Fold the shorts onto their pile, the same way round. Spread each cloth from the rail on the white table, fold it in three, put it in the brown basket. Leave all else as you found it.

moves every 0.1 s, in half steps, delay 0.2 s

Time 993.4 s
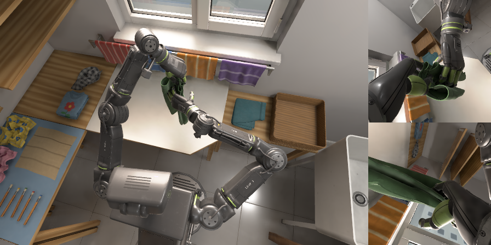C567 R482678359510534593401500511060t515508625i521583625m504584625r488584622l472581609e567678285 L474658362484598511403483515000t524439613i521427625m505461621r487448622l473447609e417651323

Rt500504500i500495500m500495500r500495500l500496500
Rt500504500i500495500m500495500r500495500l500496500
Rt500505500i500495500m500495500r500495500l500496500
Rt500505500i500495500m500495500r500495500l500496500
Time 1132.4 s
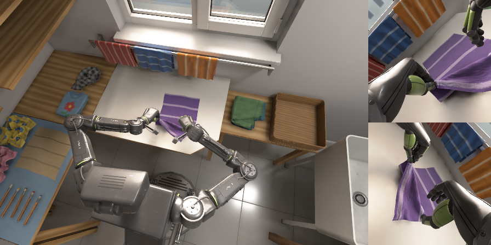C567 R477751343497600506451493587046t515517624i521577625m504578625r487577622l472579609e552722278 L437751363508598519462521410000t515457624i517445626m503449626r487453621l473451609e347699331

R465514473496474496500
R466520475496474496500
R472524481496474496500
R481528486496476498500
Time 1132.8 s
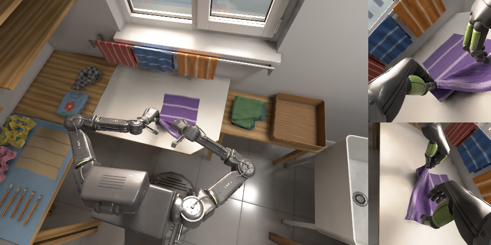C567 R470754338498600502434497575046t515517624i521577625m504578625r487577622l472579609e550723281 L437751363508598519462521410000t515457624i517445626m503449626r487453621l473451609e347699331

R489530493498484498500
R498534496
R500532498500498500500
R500526498
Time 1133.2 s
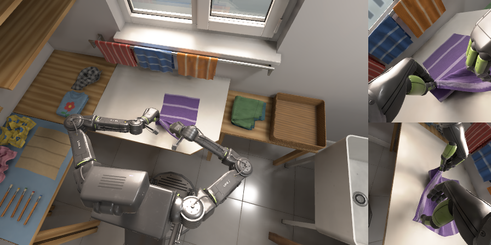C567 R467761336500600500425500567046t515517624i521577625m504578625r487577622l472579609e549726281 L437751363508598519462521410000t515457624i517445626m503449626r487453621l473451609e347699331

R500514498
R502506498
hold
R500498498
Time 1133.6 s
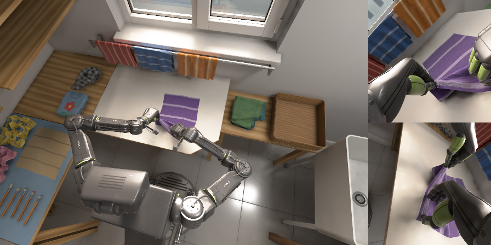C567 R467765336500600500425500566046t515517624i521577625m504578625r487577622l472579609e548728280 L437751363508598519462521410000t515457624i517445626m503449626r487453621l473451609e347699331

hold
R500500498
R500502498
R500506498
R500506498
R500506498
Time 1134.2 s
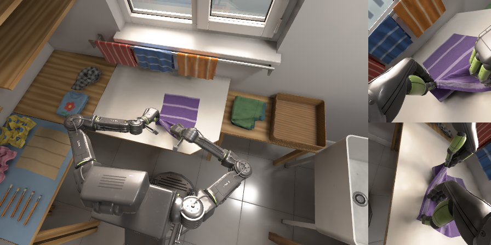C567 R467766336499600500425500566046t515517624i521577625m504578625r487577622l472579609e548728280 L437751363508598519462521410000t515457624i517445626m503449626r487453621l473451609e347699331

R500506498
R500508498
hold
R502506498t500500501
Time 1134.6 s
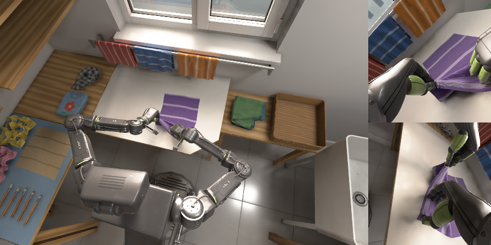C567 R467767336500600500425500566046t515516624i521577625m504578625r487577622l472579609e548729280 L436751363508598519462521410000t515457624i517445626m503449626r487453621l473451609e347699331

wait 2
Rt500501500i500499500m500499500r500499500l501499500
R500506498t500505500i500495500m500495500r500495500l501495500
R500506500
R498506500i500495500m500495500r500495500l500496500
R496506500t500505500i500495500m500495500r500495500l500496500
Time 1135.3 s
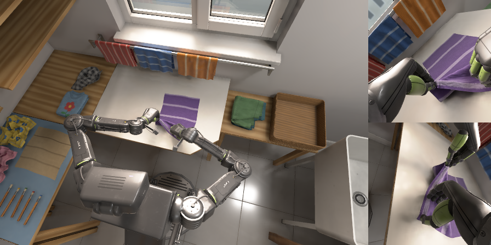C567 R467767336500600500425500566043t515517625i521575625m504575625r487575622l473577609e548729280 L437751363508598519462521410000t515457624i517445626m503449626r487453621l473451609e347699331

R496504500t500505500i500495500m500495500r500495500l500496500
R496504500i500495500m500495500r500495500l500496500
Rt500506500i500495500m500495500r500495500l500495500
R498506500t500506500i500495500m500495500r500495500l500495500
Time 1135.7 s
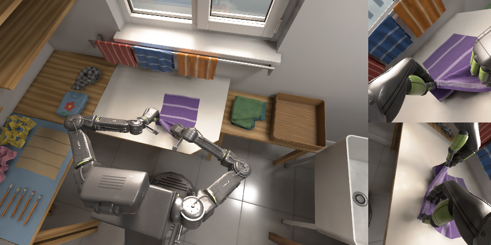C567 R466767336500600500425500566034t515520625i521568625m504569625r487569622l473572609e547729281 L437751363508598519462521410000t515457624i517445626m503449626r487453621l473451609e347700331

R496506500t500506500i500495500m500495500r500495500l500495500
R496504500t500507500i500495500m500495500r500495500l500495500
Rt500507500i500495500m500495500r500495500l500495500
R498506500t501507500i500495500m500495500r500495500l500495500
